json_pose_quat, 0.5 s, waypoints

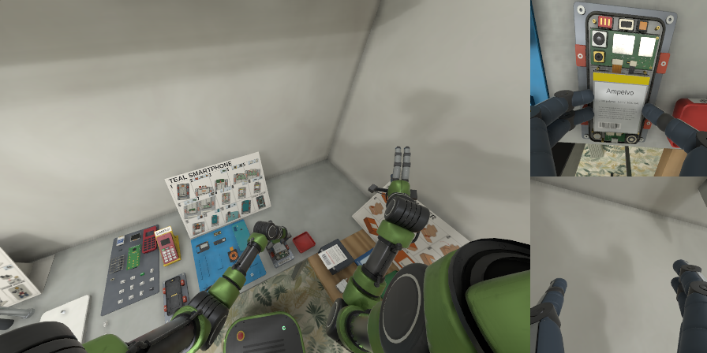R 500 -539 1274, 87 -46 20, -3 34 94, 126, tips 0 -75 146, 12 74 147, -12 74 147. L 466 -125 789, 0 -1 -100, 29 -96 1, 54, tips 0 36 135, 12 -35 137, -12 -35 137. Base. Camera 112 -12 1707, 67 -9 -73, -13 -99 0
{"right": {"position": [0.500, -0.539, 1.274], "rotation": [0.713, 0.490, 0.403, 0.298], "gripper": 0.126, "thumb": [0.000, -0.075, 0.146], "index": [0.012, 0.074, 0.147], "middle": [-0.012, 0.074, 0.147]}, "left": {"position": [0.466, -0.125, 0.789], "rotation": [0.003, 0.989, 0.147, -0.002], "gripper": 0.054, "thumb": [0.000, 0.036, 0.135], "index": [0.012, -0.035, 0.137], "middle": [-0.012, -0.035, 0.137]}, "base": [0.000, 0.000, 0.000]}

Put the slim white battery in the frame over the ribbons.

{"left": {"position": [0.466, -0.125, 0.794], "gripper": 0.056, "thumb": [0.000, 0.038, 0.138], "index": [0.012, -0.037, 0.139], "middle": [-0.012, -0.037, 0.139]}}
